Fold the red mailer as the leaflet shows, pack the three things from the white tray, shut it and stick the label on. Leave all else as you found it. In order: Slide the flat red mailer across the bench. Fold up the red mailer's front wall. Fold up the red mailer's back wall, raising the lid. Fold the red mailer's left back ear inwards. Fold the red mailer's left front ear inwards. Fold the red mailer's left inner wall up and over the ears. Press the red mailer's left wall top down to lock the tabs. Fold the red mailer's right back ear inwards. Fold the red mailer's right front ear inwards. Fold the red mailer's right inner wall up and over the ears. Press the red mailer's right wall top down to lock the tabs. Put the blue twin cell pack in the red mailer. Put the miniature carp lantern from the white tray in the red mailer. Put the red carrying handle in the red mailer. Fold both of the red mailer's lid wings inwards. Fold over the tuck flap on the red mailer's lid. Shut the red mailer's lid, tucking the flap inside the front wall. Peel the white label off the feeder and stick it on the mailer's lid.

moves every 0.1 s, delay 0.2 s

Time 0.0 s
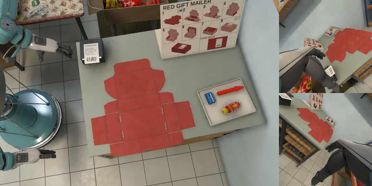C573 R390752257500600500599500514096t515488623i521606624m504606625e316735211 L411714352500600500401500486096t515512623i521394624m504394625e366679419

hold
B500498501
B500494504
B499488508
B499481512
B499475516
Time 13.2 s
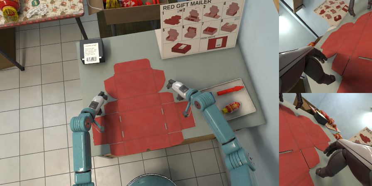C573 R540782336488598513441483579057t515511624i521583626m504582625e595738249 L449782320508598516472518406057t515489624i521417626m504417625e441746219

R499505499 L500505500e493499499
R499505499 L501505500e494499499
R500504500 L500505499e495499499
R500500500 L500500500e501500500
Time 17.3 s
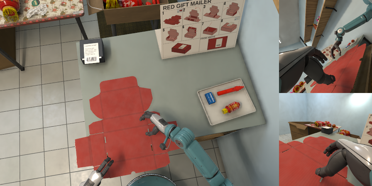C573 R502778292440579491468487594058t516510624i521583626m504582625e584757218 L461773244546566559462575446057t515489624i521417626m504417625e439745136

R488510491495505507500e497503492 L523525484507502496500e506501500
R490513494497502504500e499501496 L521531498e501508511
R492517495e502499502 L517529510e498513518
R494520497500500500500e501499502 L509517521e496514521
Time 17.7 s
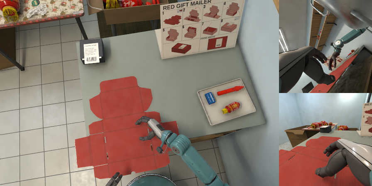C573 R496780287427568490480493598058t516510624i521583626m504582625e584758214 L471778231555551566468586461057t515489624i521417626m504417625e447743131

R494519498e497500500 L502502527
R496516496m499502501 L499486519
R497515496t498501500m498504502 L498475509
Rm498504503 L498470507498501501500e491495494
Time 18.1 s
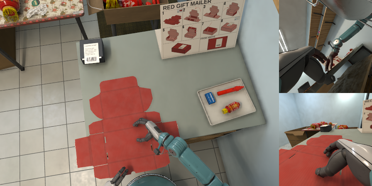C573 R493785286425566491481491598057t517510624i521583626m506580623e584757214 L476785239556550567468587462057t515489624i521417626m504417625e446749140

Rt495500500m498504503 L498470513497503503500
R497515496m497504503 L498474521494505505500t500496501
Rt491499500m497505503 L499480527492507507500t500494501
Rt489498500m496505503 L500488530491509508500t499492501
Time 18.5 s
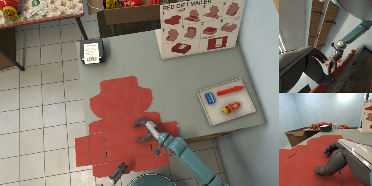C573 R493785286425566491481491598055t521512624i521583626m506581624e584757215 L476774243556553564465585460062t515494624i521417626m504417625e441747139

Rt489497500 L500495531491510509500t498490500
Rt489497499m496504503 L499501530492510510500t496488500
Rt489497499m496504503 L499506527492510511500t496488500
Rt490497499m495504503 L500511524492510512500t495488500
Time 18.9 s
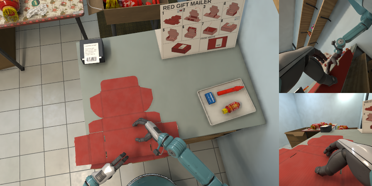C573 R492785286425566492481491598055t518513625i521583626m505583624e584758214 L476769253556568548450574455063t518495625i521417626m504417625e420746153

Rt490497499 L501511521492510513500t494489499
L503498508492509513500t493491499
Rt491496499m496505503 L505483495493509512500t493494499
L506476487494509512500t494498499
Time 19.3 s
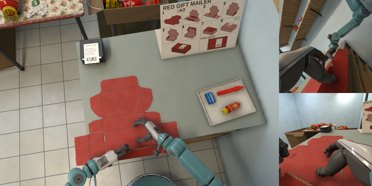C573 R492785286425565493482490598056t515512624i521583626m504582625e583758214 L476773261548582531431558456055t519487625i521417626m504417625e409744172

R502514498 L506478487494508512500t496500499
R510498505 L506490494496506508500t497502500
R520482514496499497500e511496512 L506502501498504503500t502506501
R525474520493500501500t496498500e515494516 L507508503499503501500t504506501
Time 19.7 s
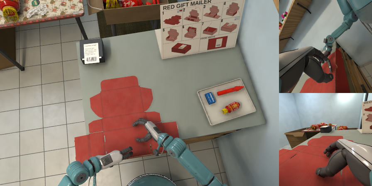C573 R492785286425565492482490598057t514511624i521583626m504582626e583758214 L478764256536592518417540460050t512482624i521417626m504417625e402738181

R526476519489501505500t505501501m502498498 L508508503499502501500
R527484518486502506500t507502501m503496498 L507508503500502501500
R527490517484503507500t507503501m503497498 L507508503500502501500
R527492517483503507500 L507509503499502501500t500501500
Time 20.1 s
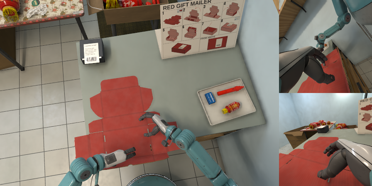C573 R502776293424563486482500598062t508508624i521583626m501586627e590755220 L481766257533593514414536463056t515488625i521417626m504417625e404739185

R527493517483503507500 L506509502499503501500
R527493516483503507500 L505509502
R527493516483503507500 L505509502500502500500
R526494516483503507500 L505510501
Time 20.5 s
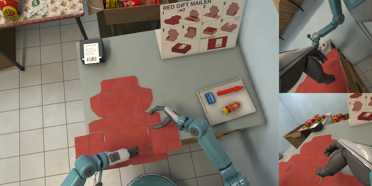C573 R514772300417550475485523596057t515511625i521583626m504583625e596751226 L484770258532594512412534466057t515489625i521417626m504417625e407741188

R525497515483502507500 L505510501
R522501513483501506500 L504510501
R518505512482501505500 L503511501
R514510510482500504500 L503511500
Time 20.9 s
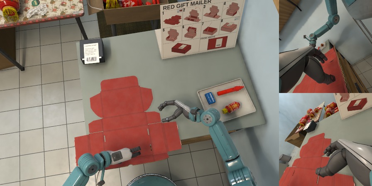C573 R525769306411533468485545588057t515511625i521583626m504583625e599747232 L486774259532594511412534468057t515489625i521417626m504417625e409743189

R512513509482499503500 L502511500
R511515509482498503500 L502511500
R509515508483498503500 L503510500
R505510504490499502500 L502509499
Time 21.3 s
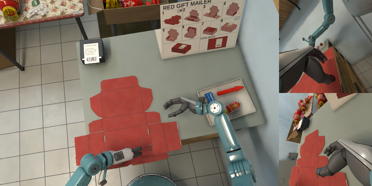C573 R532772310409517461481566572057t515511625i521583626m504583625e597744240 L487779259532594511412534468057t515489625i521417626m504417625e411744189

R502504501497500500500 L501508498
L500508498
R500500500 L500508498
L500508499t501501500
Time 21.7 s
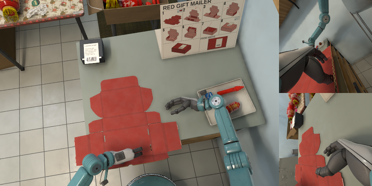C573 R534775312410506458477576561057t515511625i521583626m504583625e593740246 L488783259532594511412534468057t515489625i521417626m504417625e412745188

L500507499
L501505499t502501500
Lt502502500
L500501500
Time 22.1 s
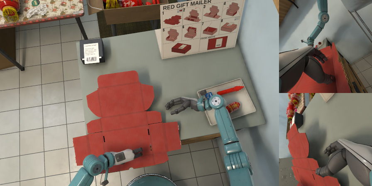C573 R534775312410507458478576561057t515511625i521583626m504583625e593740246 L488785258532594511412534468056t514488624i521417626m504417625e413746187

hold
R498500499
R486500495
R472501491
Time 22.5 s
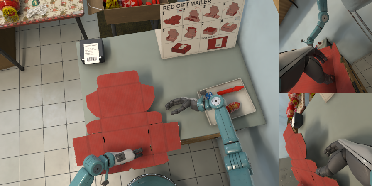C573 R534775312410507458478576561057t515511625i521583626m504583625e593740246 L488786258532594511412534468057t515489624i521417626m504417625e413746187

R465500490
R465500490500501500500
R466501490 Lt501502500
R466500490
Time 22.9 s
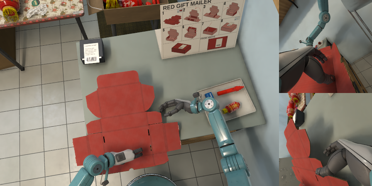C573 R524775309410507458478576561057t515511625i521583626m504583625e590743244 L488786258532594511412534468057t515489624i521417626m504417625e413746187

R465500490 Lt501503500
R468500490 L500500500
R480500494 L498493503500501501500
L496485506500502502500
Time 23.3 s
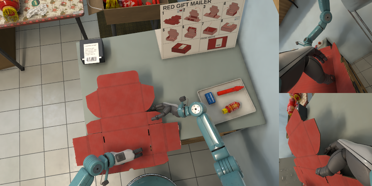C573 R509776305409507458478576561057t515511625i521583626m504583625e584746242 L488786258532594511412534468057t515489624i521417626m504417625e413746187

L495485514498503507500
Ri500499500 L495489520495504514500t499499500
L494491523495504517500
L493493523495504517500t499498500
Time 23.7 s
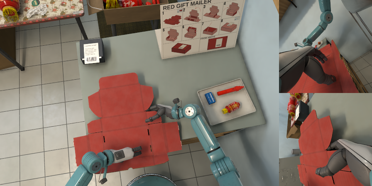C573 R504776303409507458478576561058t515511625i521584626m504583625e582747241 L486781261527596509409529470059t516491624i521417626m504417625e412744192

L494498520496503513500
L496504517497502510500
L497511512
L498516508
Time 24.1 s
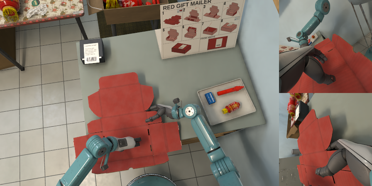C573 R504776303409507458478576561058t515511625i521583626m504583625e582747241 L483779270505600501404505474058t515490624i521417626m504417625e416740209

L499519506500501500500
Ri500497500 L498519506
L497516504
Ri501492500m500499500
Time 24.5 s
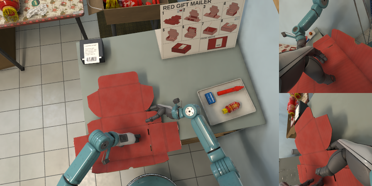C573 R504776303409508458479576561059t515511625i521587626m504583625e582747241 L482784274501600500403501476057t515490624i521417626m505419624e419740212

Ri501491499 Lt497499500m499497502
R499499501500501501500i502491499m500497500 Lm498497502
Ri502491499 Lt496499500m498496502
Ri502491499m500498499
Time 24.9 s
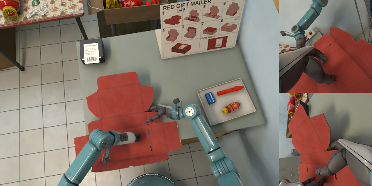C573 R504776303409508458479576561060t515511625i520587625m504585626e582747241 L482785275501600500403501476057t517490624i521417625m505419624e419740213

Rm500498499
Ri501492500 Lt495499501m499495502
Ri500492500 Li500501500
hold
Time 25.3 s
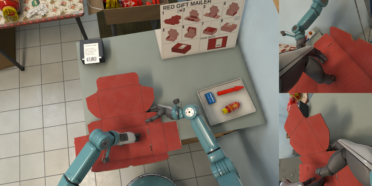C573 R504776303409507459479576561057t515511625i522584624m504583625e582747241 L482785275501600500403501476057t517490624i521417625m504419625e419740213

Ri500492500m500499500 Lt494499500m499494502
hold
Ri500500501m501500500
Rm500500499 Lt493499499
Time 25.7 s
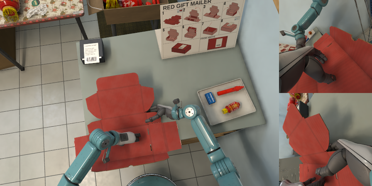C573 R504776303409507459479576561057t515511625i521583625m504582625e582747241 L482785275500600500403500476056t517489625i521417625m504419625e419740213

Rm500499500 Lm499493501
Ri501495500
R500500501i501492500m500495500 Lt494500499
Ri501490499m500494499
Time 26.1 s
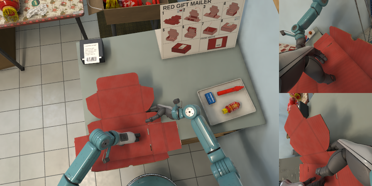C573 R504776303409507459479576561059t515511625i521586626m504584625e582747241 L482786275500600500403500476056t516489625i521417625m504418625e419740213

Ri501490499m500493499 Lt494500500m499493502
Ri501491499m500493499
Ri501491499m501495499 Lm499493502
Ri501493499m501497499
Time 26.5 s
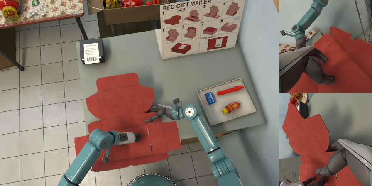C573 R504776303409507459479576561056t515511625i521582625m504581625e582747241 L482786275501600500403501476057t514489624i521417625m504418625e419740213

Ri500496499m501500499
Ri499498500m500503499 Lm499493502
Ri498500501m499504500
R500500500504499500500i498501501m499504501
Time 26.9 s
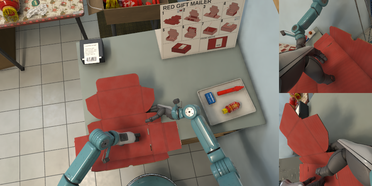C573 R504776303409507459478576561055t515511625i522581625m505580624e582747241 L482786275500600500403500476056t514489624i521417625m504417625e419740213

R499501497511498501500i499499501m499503502 Lt496501500m499492502
R497502495516498502500i501496501m499500502
R496502494518498502500i503492500m500497500
R496501493518498502500i504489500 Li499501500
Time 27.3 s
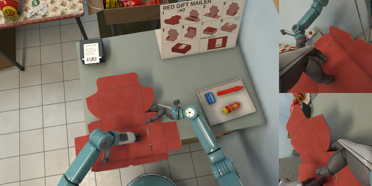C573 R504776303409510459477571566060t515511625i519587626m504586625e583748239 L482786275500600500403500476056t514489624i521417625m504418625e419740213

R497501493518497502500i504489500m501498499
R497500492518496502500i503490499
R498500492518496501500i501492499 Lt497501500
R498499492518496501500i499494499 Lm499491502
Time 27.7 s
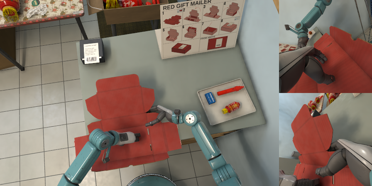C573 R504777300410519460474551582057t515511625i523584626m504583625e584751234 L482786275500600500403500476056t514489624i521417625m504418625e419740213

R499500492518496501500i496496499 Lm499491501
R499501492518496500500i495497499
R500501493517495500500i495498500 Li500500499
R500502493517494500500i497497500
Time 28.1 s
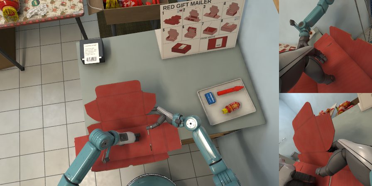C573 R504776298412529462470527592056t515511625i522582625m504583625e585753229 L482786275500600500403500476056t514489624i520417625m504417625e419740213

R500503493517494500500i500496501 Li501500500
R499503493517494500500i504494501 Lt497502500
R498503494518494500500i506492501 Lm500493502
R497504494518493499500i505491500
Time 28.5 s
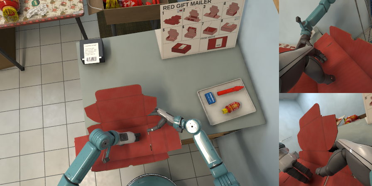C573 R505777296414538465463502593058t515511625i517585625m504583625e586754226 L482786275500600500403500476057t515489624i521417625m504416625e419740213

R495504494517492499500i505492500 Lm500494502
R494505494517492499500i503494499
R493506495517492499500i501498499
R493507494516492499500i498502499e497499503
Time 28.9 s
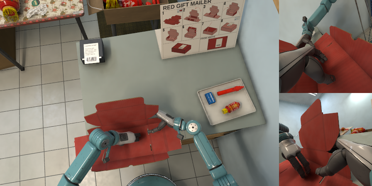C573 R504778294418548469455479587055t515511625i523580626m504583625e585755224 L482786276500600500403500475057t515489624i521417625m504416625e419740213

R493508495515493499500i494506499e501498505 Lt497502500m499494502
R494512496511495498500i494507500e500498505
R496517497505497498500i494506500 Lm499495502
R498515498i500500501
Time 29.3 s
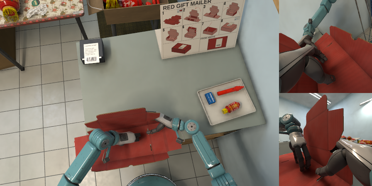C573 R502780293421555474447459574057t515511625i522582625m504583625e584754226 L482786276500600500403500475057t515489624i521417625m504416625e419740213

R499511499t497498499i503497500
Rt492494499
R497507498t486492498i503496500
Rt482491498i503497500
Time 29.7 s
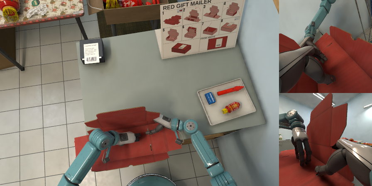C573 R502783293422557474445457571055t521514624i519585625m504583625e583754227 L482786275500600501403501476057t515489624i521417625m504416625e419740213

Rt478490498i503496501
Rt477489498
Rt476489497i501497501 Lm500495501
Rt474488496i499499500
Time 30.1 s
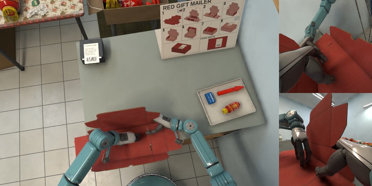C573 R502783293421556474445457572055t519513624i522582625m504583625e582754227 L482786275500600501403501476057t515489624i521417625m504416625e419740213

Ri498501500
R499510498503499498500 L494503499m500496501
R499510498t498498500i500502499 L487488498499499500500
Rt496497500i501503499 L475479498500497498500t500501500m500499501
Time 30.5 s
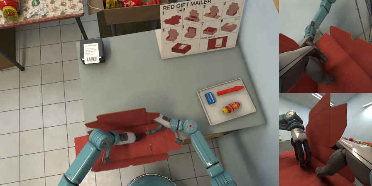C573 R502783293421555474446458573055t517512624i521581626m504583625e582754227 L482786275500600501403500475057t515489624i521417625m504416625e420740213

Rt493497499i502503498 L462484497502495496500t502499500m500503500
Rt488496499 L454495495502494495500m500504499
Rt483496498i501500500 L451500496502493494500m500504499
Rt479495498i500498501 L450501497502493494500t501499500
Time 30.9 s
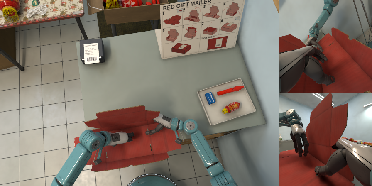C573 R502783293422556474445457572055t520514624i522584625m504583625e583754227 L472780275503600501404503471060t513491624i521417625m504413626e412738208

Rt476493497i498494502 L449502496502493495500
Rt475491497i498493502 L449502496502493495500
Rt475489497i498493502 L450502496502493495500
L450501497502493495500
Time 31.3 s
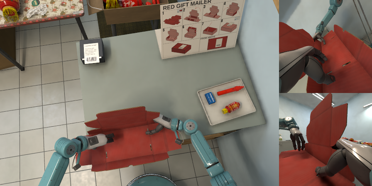C573 R502783292421556473445457572055t518513624i521584625m504583625e582754227 L451779273511599506408512462057t515490624i521417625m504417625e401733196

L450501497502493495500
L456503505502494495500
L470505520501496497500
L487504532
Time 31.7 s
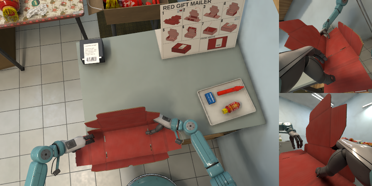C573 R502783293421555474446457573055t517512624i519581627m504583625e582754226 L429779271518598511414521453057t515489624i521417625m504417625e396730188

L505504534
L518503521
L524502499
L530503480i501491501
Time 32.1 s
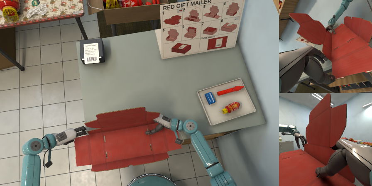C573 R502783293421555473446457573055t517512624i519580627m504583625e582754226 L422781282521597512417524450057t515489624i521418625m504417625e400731199

L532506469499501500500i502483501
Rt498499500i503507498 L535508469i502476502
Rt499498500i504507498 L539510477i503472501
Ri505507498 L539506489i502480499
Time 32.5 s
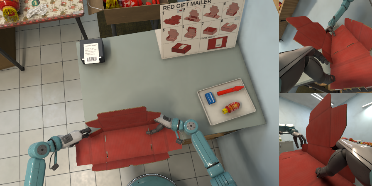C573 R502782293421555474446457573055t515511624i519579627m504583625e583754227 L430779277521597514418525449048t515489624i519435624m504417625e398732191

Rt493493500i504505498 L539501499i502491499e505505504
Rt487491499i500499499 L536500511i501497500
Rt484488499i496494501 L529500524i500501500
Rt481487498i494492501 L519493520i499508501
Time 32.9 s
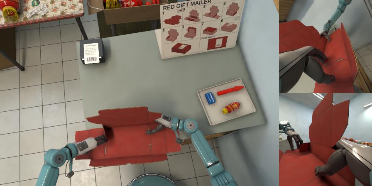C573 R502783293422557474445457572057t520514624i524588625m504583625e583754227 L447781271520597512417524450062t515489624i522406625m504417625e400734187

Rt479487497i494493501 L506478499i498510501
Rt477488497i496492501 L496467481i499508500
Rt476491496i499495501 L492464475i499505500m500499500
Rt476495496i503498501 L491471471500503500500
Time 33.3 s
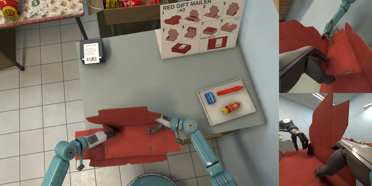C573 R502783293421556474445457572056t519511624i518581625m504583625e582754227 L455777276520597512417523450059t515489624i522412626m504418625e402736193

Rt477497496i506502499 L487485464499508501500
Rt478500496i507507498 L482495457499511502500
L481499455498512502500
L481499455498513502500
